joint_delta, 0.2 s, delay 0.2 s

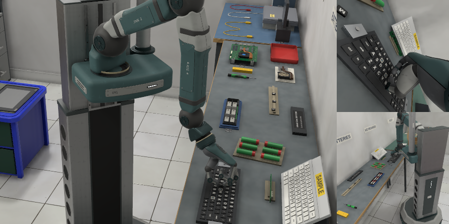R joints -25 50 128 -42 -35, 483 186 23, 31 -24 -92, 62 79 0, 4, tips 18 33 106, 18 59 108, 6 45 64. Torso joints 724. Base. Camera 1456 -560 922, -77 43 -47, 47 88 4

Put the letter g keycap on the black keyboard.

R497513495492499497t500501499i500495497m500500500 B500500500
